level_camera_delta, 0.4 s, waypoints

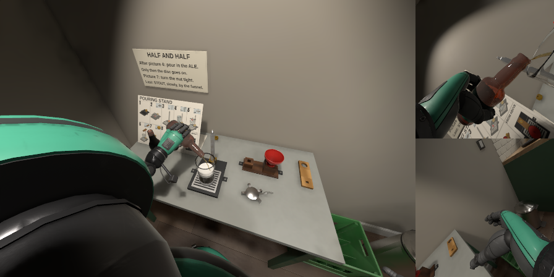R 507 508 30, -13 33 93, 99 1 14, 96, tips 15 -11 124, 21 104 125, 4 104 126, -12 105 122, -28 103 103. L -122 423 471, 19 46 87, -60 75 -27, 49, tips 16 -14 124, 21 -77 125, 4 -79 125, -12 -80 122, -27 -81 109. Base. Head 37 41. Camera 635, -2 68 73, 100 3 0

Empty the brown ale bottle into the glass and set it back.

R500500499500500499499t500500500i500500500m500500500r500500500l500500500 L502491497506500506485t501464491i499521496m500513497r500506498l500500500 B500500500 E499500
